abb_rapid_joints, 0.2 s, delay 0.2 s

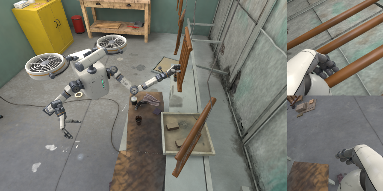R joints 3 64 33 126 -114 89 -79, 430 -329 794, 55 58 -60, 53 -80 -28, 96, tips 15 -12 123, 21 106 124, 4 106 125, -13 107 122, -28 104 102. L joints 55 17 54 77 -52 -11 107, 466 680 911, 81 52 28, 57 -82 -11, 47, tips 15 -15 125, 21 -78 125, 4 -78 125, -13 -78 121, -27 -80 109. Torso joints 257. Camera 1215 -308 1768, -56 42 -71, 59 80 0
T_ROB_R: MoveAbsJ [3.2,64.4,33.1,126.4,-114.2,88.5,-79.3], vmax, fine, tool0;
T_ROB_R: g_MoveTo 96.0;
T_ROB_R: Set_thumb [15.0,-12.0,123.1];
T_ROB_R: Set_index [21.1,105.7,124.2];
T_ROB_R: Set_middle [4.0,106.3,125.3];
T_ROB_R: Set_ring [-12.5,106.7,121.6];
T_ROB_R: Set_little [-28.1,104.4,102.2];
T_ROB_L: MoveAbsJ [54.7,17.4,54.2,76.5,-52.4,-11.4,106.8], vmax, fine, tool0;
T_ROB_L: g_MoveTo 47.3;
T_ROB_L: Set_thumb [15.1,-15.4,125.0];
T_ROB_L: Set_index [20.9,-77.6,125.5];
T_ROB_L: Set_middle [4.1,-77.9,125.2];
T_ROB_L: Set_ring [-12.9,-78.2,121.3];
T_ROB_L: Set_little [-27.4,-80.4,109.1];
Set_torso [257.4];

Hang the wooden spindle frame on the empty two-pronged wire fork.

T_ROB_R: MoveAbsJ [3.1,64.2,33.2,126.4,-114.3,88.5,-79.4], vmax, fine, tool0;
T_ROB_R: Set_thumb [14.9,-12.0,123.1];
T_ROB_L: MoveAbsJ [35.7,13.5,48.6,104.3,-37.5,-33.3,98.7], vmax, fine, tool0;
T_ROB_L: g_MoveTo 47.1;
T_ROB_L: Set_thumb [15.0,-15.9,124.0];
T_ROB_L: Set_index [20.9,-77.7,125.5];
T_ROB_L: Set_middle [4.2,-78.0,125.2];
T_ROB_L: Set_ring [-12.8,-78.3,121.3];
T_ROB_L: Set_little [-27.0,-79.8,109.0];
